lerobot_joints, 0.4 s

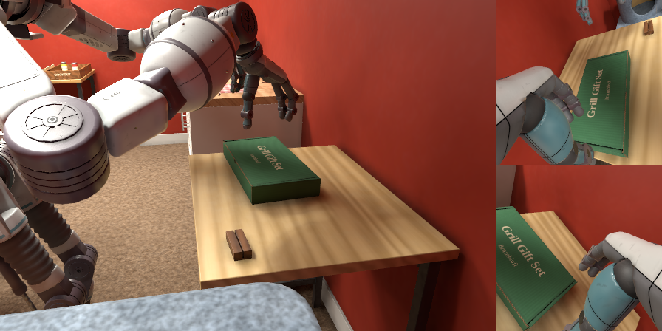R joints 60 48 -43 117 53 -76 24, 664 -166 253, 1 0 -100, 88 47 1, 104, tips 21 -4 153, 29 120 155, 6 120 154. L joints 55 61 -37 116 79 -69 -10, 613 252 259, 0 0 -100, -62 78 0, 50, tips 21 -23 154, 30 -93 155, 6 -93 155. Torso joints 535. Base. Camera 459 -1064 502, 16 91 -38, 98 -17 -1
{"right_j1.pos": 59.6, "right_j2.pos": 48.1, "right_j3.pos": -43.2, "right_j4.pos": 116.8, "right_j5.pos": 53.0, "right_j6.pos": -76.4, "right_j7.pos": 23.6, "right_grip.pos": 87, "right_thumb_x.pos": 21.5, "right_thumb_y.pos": -4.3, "right_thumb_z.pos": 152.9, "right_index_x.pos": 29.4, "right_index_y.pos": 120.4, "right_index_z.pos": 154.6, "right_middle_x.pos": 6.2, "right_middle_y.pos": 119.7, "right_middle_z.pos": 154.3, "left_j1.pos": 54.8, "left_j2.pos": 60.8, "left_j3.pos": -37.5, "left_j4.pos": 115.8, "left_j5.pos": 79.1, "left_j6.pos": -68.8, "left_j7.pos": -9.8, "left_grip.pos": 42, "left_thumb_x.pos": 20.9, "left_thumb_y.pos": -22.8, "left_thumb_z.pos": 153.6, "left_index_x.pos": 29.6, "left_index_y.pos": -93.4, "left_index_z.pos": 154.6, "left_middle_x.pos": 5.8, "left_middle_y.pos": -93.5, "left_middle_z.pos": 154.5, "t1.pos": 535.4, "forward.pos": 0.0, "left.pos": 0.0, "turn_left.pos": 0.0}

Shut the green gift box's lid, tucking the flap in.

{"done": true}
